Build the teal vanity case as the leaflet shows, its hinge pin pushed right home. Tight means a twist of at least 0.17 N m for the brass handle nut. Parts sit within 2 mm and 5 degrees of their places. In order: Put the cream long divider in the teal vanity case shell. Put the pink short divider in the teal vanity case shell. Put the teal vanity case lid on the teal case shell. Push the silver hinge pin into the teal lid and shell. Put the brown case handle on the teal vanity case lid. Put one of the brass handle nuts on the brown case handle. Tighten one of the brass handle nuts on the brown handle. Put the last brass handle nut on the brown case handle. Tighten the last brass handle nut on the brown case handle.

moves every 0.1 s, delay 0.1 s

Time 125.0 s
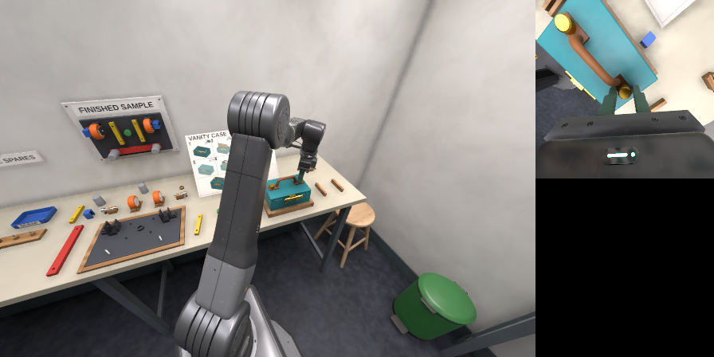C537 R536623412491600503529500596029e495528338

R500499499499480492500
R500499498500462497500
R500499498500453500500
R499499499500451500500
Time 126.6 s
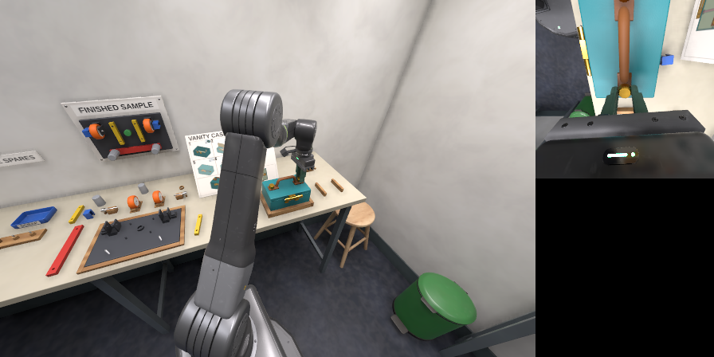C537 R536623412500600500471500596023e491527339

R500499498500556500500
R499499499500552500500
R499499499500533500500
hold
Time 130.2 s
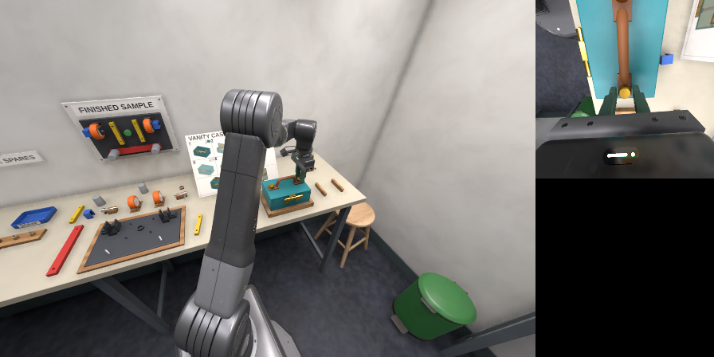C537 R536623412500600500454500589028e491527339

R500498499500445500486
R499499499500461500500
hold
R499499499500513500500
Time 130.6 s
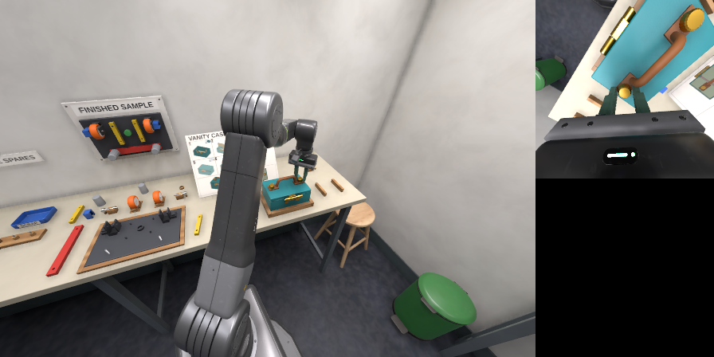C537 R536623412500600500409500542028e491527339

R499499498500539500500
R500499498500552500500
R500499498500555500500
R499499499500556500500
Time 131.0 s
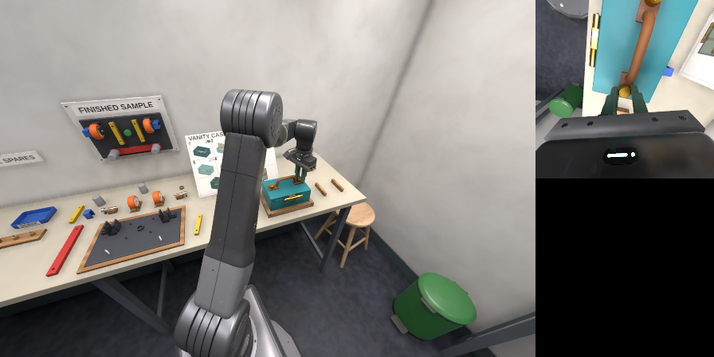C537 R536623412500600500438500579023e491527338

R499499499500556500500
R499499499500556500500
R499499499500555500500
R499499499500540500500
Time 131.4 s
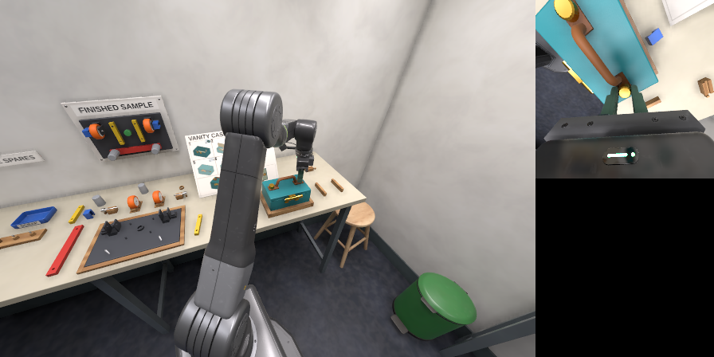C537 R536623412500600500526500597023e491527339

hold
R499499498500504500500
hold
hold
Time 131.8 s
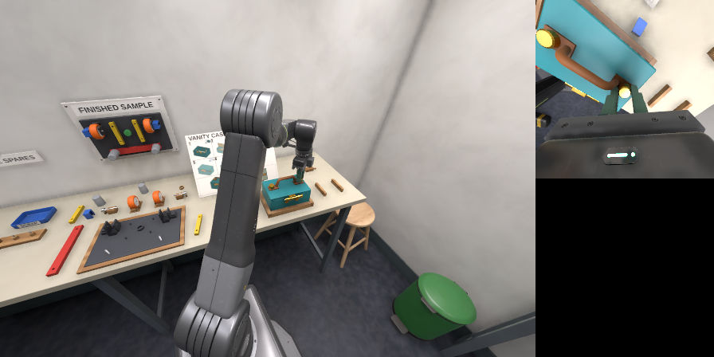C537 R536623412500600500550500587023e491527339

R499499499500499500510
R499499499500495500505
R499499499500476500500
R499499498500456500500
R500499498500446500500
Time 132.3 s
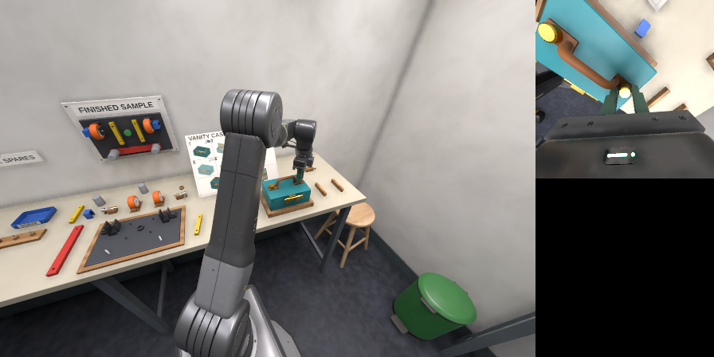C537 R536623412500600500536500593033e491527339

R500499499500444500500
R500499499500444500500
R500499499500444500500
R500499499500445500500
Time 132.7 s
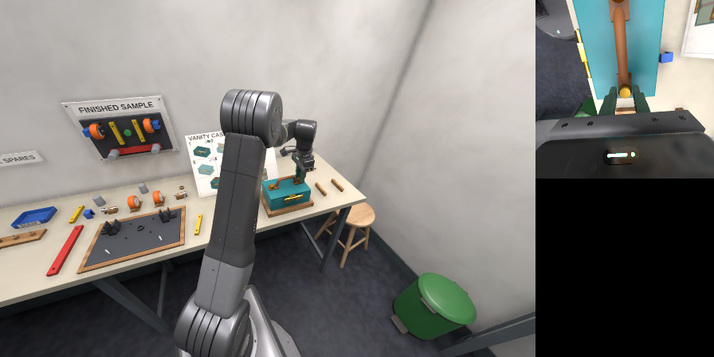C537 R536623412500600500457500590028e491527339

R499499499500448500486
R499499499500468500500
R499499499500493500500
R499500498500522500500
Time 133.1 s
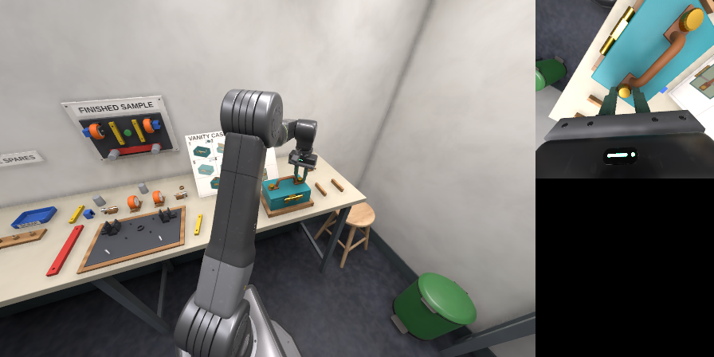C537 R536623412500600500410500543028e491527339

R499500498500544500500
R500499499500554500500
R500499499500556500500
R500499499500555500500
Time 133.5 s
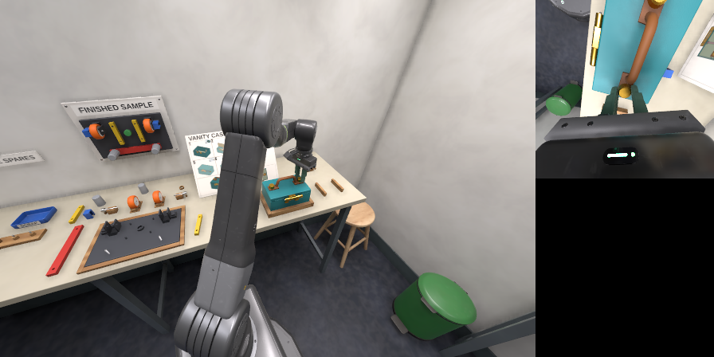C537 R536623412500600500444500583023e491527339

R500499498500555500500
R500499498500556500500
R499499498500552500510
R499499499500532500505
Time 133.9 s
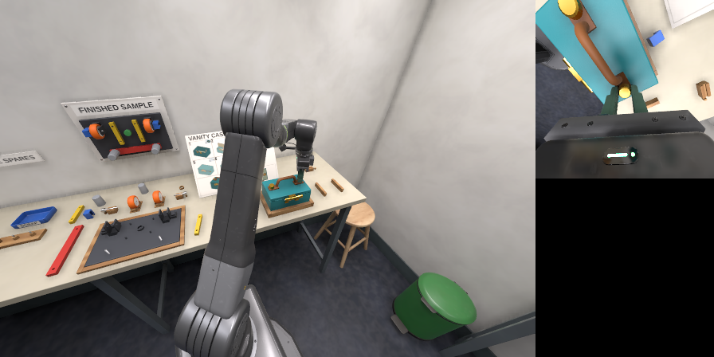C537 R536623412500600500522500597023e491527338

R499499499500508500500
R499499499500479500500
R499499499500456500500
R500499499500446500500
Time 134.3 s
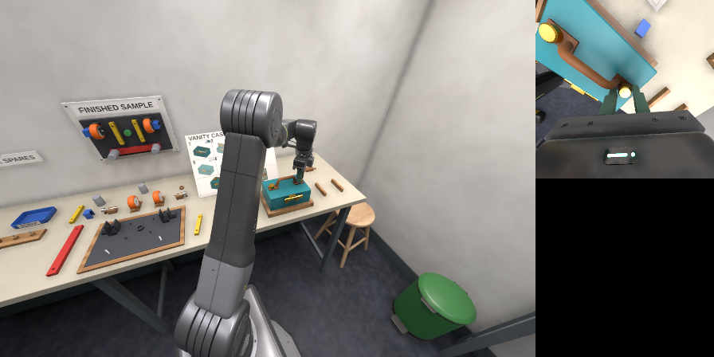C537 R536623412500600500537500593028e491527339

R500499499500444500500
R500499499500444500500
R499499499500444500500
R499500499500444500500
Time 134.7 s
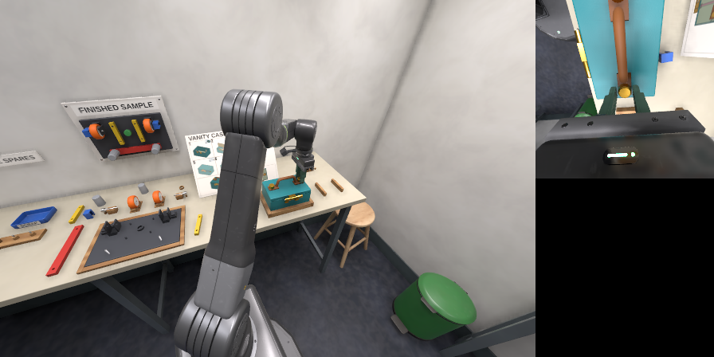C537 R536623412500600500458500591028e491527339

R499500499500448500486
R500499499500468500500
R500499499500493500500
R500499498500522500500
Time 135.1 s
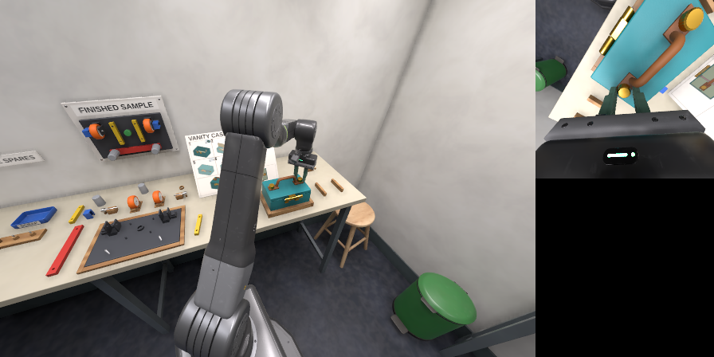C537 R536623412500600500410500543028e491528339

R499499498500544500500
R499499498500554500500
R499499499500555500500
R499499499500556500500
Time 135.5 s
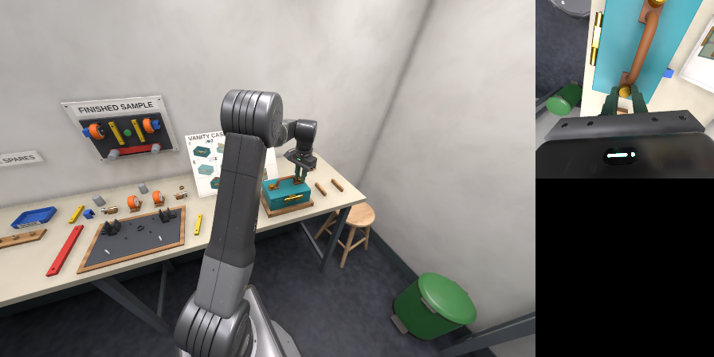C537 R536623412500600500444500583023e491527339

R499499499500556500500
R499499498500556500500
R499499498500552500500
R499499499500533500500
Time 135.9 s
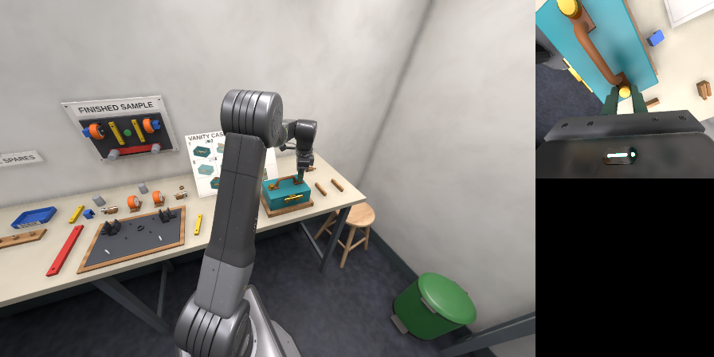C537 R536623412500600500512500599023e491527339

hold
hold
hold
R499499499500499500510
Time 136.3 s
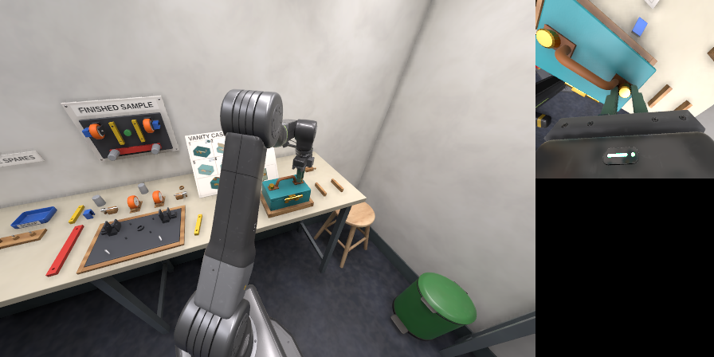C537 R536623412500600500550500587023e491527339

R499499499500495500505
R499499499500476500500
R499499498500456500500
R500499498500447500500
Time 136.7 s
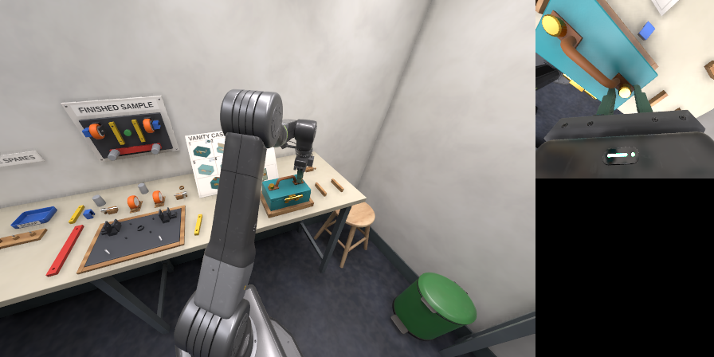C537 R536623412500600500527500596027e491527339

R500499499500445500500
R500499499500444500500
R499499499500444500500
R499499499500444500500
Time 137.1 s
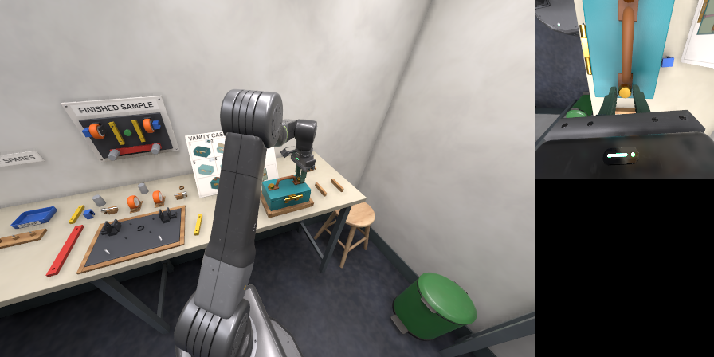C537 R536623412500600500448500586028e491527339

R500499499500448500486
R500499499500468500500
R500499499500493500500
R499499498500522500500
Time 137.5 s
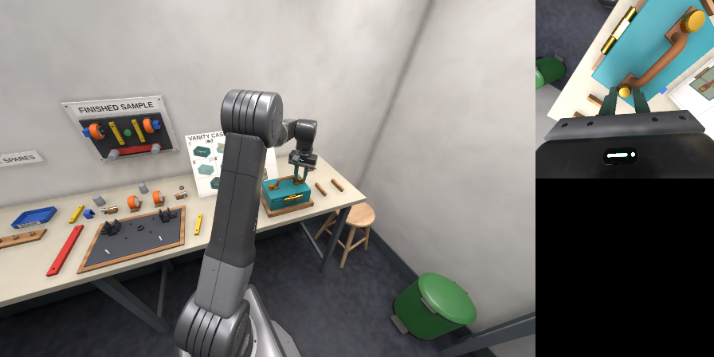C537 R536623412500600500409500543028e491528339

R499499499500544500500
R499499499500554500500
R499499499500555500500
R499499498500555499500
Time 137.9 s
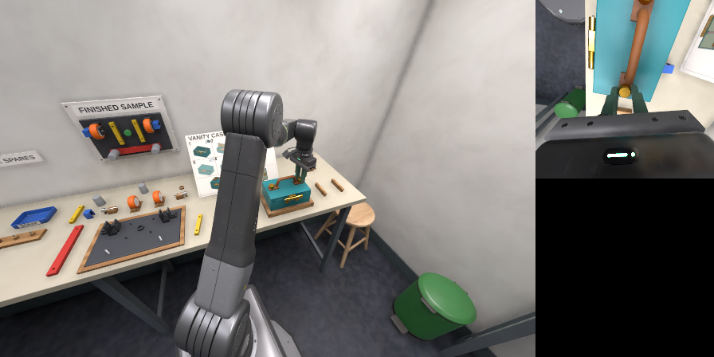C537 R536623412500600500452500588023e491528339

R499499498500556499500
R499499499500556500500
R499499499500552501510
R499499499500533500505
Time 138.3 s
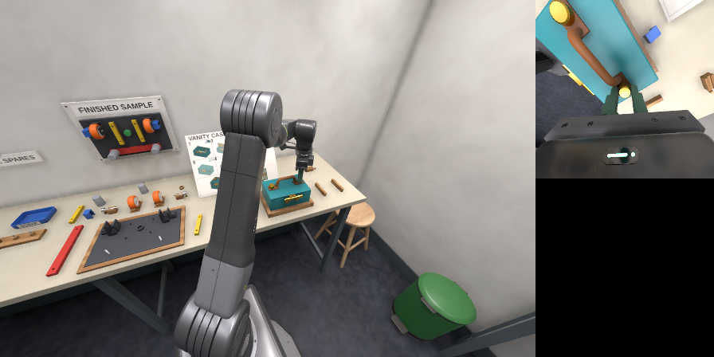C537 R536623412500600500532500595023e491527339

R499499498500508500500
R499499498500478500500
R500499499500456500500
R500499500500446500500
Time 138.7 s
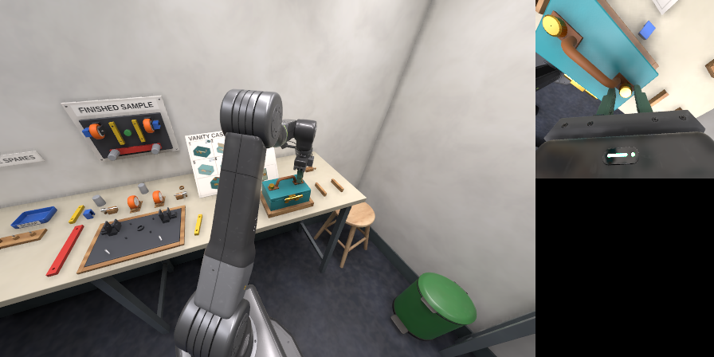C537 R536623411500600500537500593033e491527339

R500499499500444500500
R500499499500444500500
R500499499500444500500
R499499499500444500500
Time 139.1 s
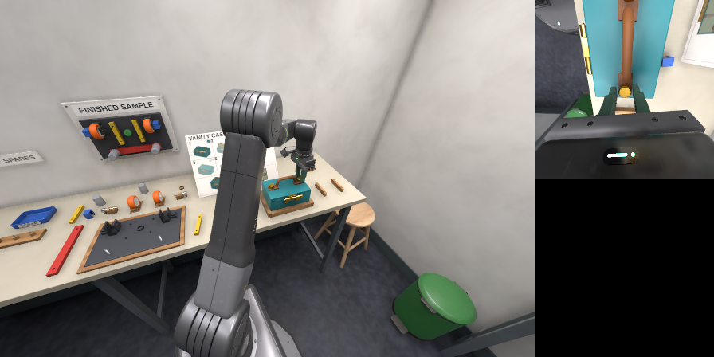C537 R536623412500600500448500586028e491527339

R499499499500448500486
R499499499500468500500
R500500499500493500500
R499500498500522500500
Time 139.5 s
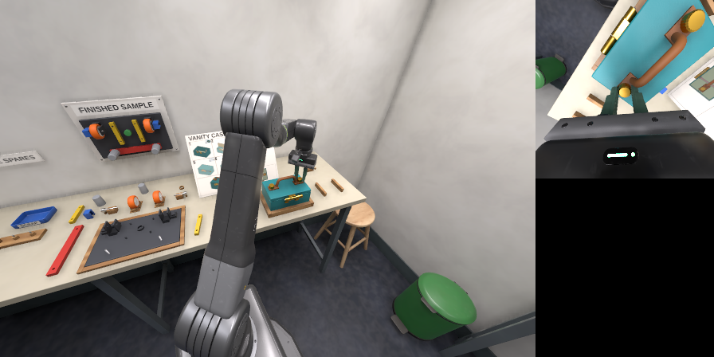C537 R536623412500600500409500542023e491527339

R499500498500544500500
R499500498500554500500
R499500498500556500500
R500500498500556500500
